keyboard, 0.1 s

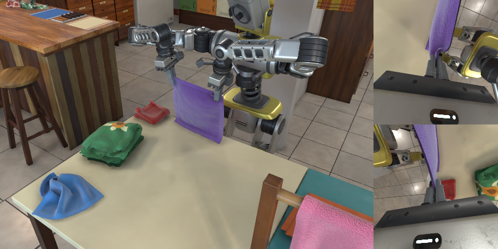R -54 596 1200, 19 98 4, -54 14 -83, 3. L 124 607 1088, -4 98 19, 53 -14 84, 4. Base. Camera 1659, 0 56 83, 100 -1 0

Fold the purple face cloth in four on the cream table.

R> d6 r4 w9 i1 l1 x2 L> d6 r4 w9 i2 l1 x4
